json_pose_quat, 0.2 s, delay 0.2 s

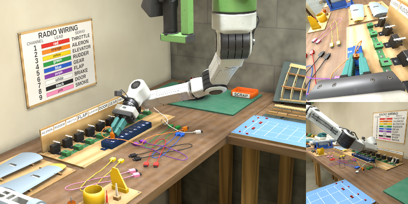R 830 66 57, -5 82 -58, 100 6 0, 17. Base. Camera -406 1360 756, 59 -74 -31, -79 -61 -3
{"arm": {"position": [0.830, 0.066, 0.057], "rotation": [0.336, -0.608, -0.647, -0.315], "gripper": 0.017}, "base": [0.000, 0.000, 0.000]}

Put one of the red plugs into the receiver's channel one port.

{"arm": {"position": [0.829, 0.067, 0.056], "rotation": [0.335, -0.608, -0.647, -0.316], "gripper": 0.028}}
